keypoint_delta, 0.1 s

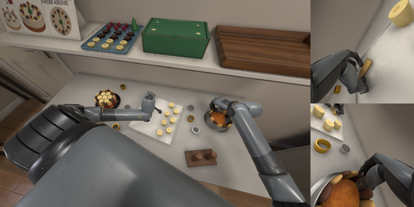R 391 590 357, 15 97 17, -47 -9 88, 8, tips 17 33 123, 25 59 124, 6 57 125, -13 40 63. L -49 651 459, -30 93 24, -31 14 -94, 18, tips 17 -22 107, 26 -70 109, 6 -44 75, -13 -40 66. Base. Head 30 56. Camera 660, 0 83 56, 100 0 0

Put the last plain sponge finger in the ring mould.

R500500500496499507504500493t500503500i500498500m500498499r500500500 L498502498506501505508495513t500500500i500500500m500500500r500500500 B500500500
